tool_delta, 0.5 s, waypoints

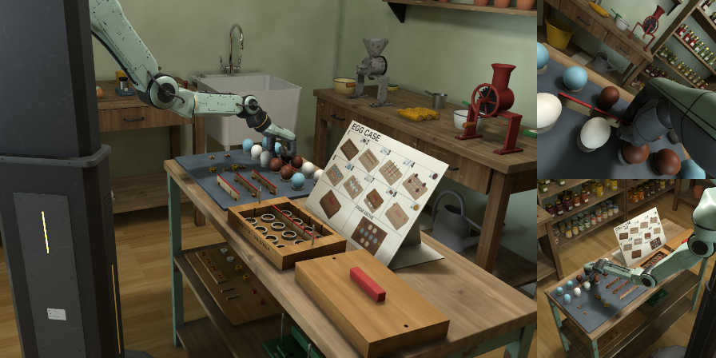R 73 631 1775, 10 99 5, 94 -11 32, 5, tips 20 40 149, 21 74 150, 8 53 89, -13 48 79. Base. Camera 674, 1 37 93, 100 -4 0

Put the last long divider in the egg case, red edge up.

R500500503500500500495t500510500i501492500m500499499r500500499 B500500500
